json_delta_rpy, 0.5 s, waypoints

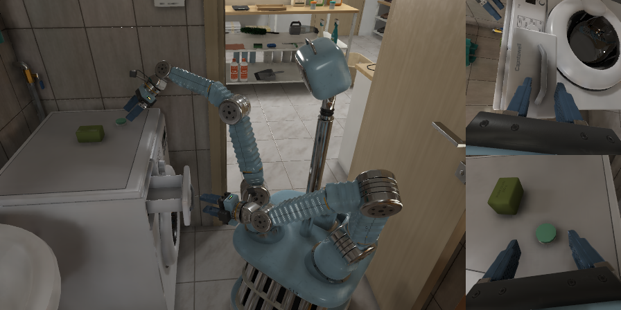R 249 -706 899, 66 -36 -66, -48 -88 0, 81. L 318 -220 741, 15 -97 -20, -3 20 -98, 40. Camera 883 365 1469, -64 -53 -55, -64 77 0

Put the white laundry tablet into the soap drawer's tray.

{"right": {"position": {"x": 0.9, "y": -1.2, "z": 0.0}}, "left": {"position": {"x": 21.0, "y": 43.5, "z": 14.0}, "rotation": {"roll": 6.5, "pitch": 1.1, "yaw": 0.2}}}
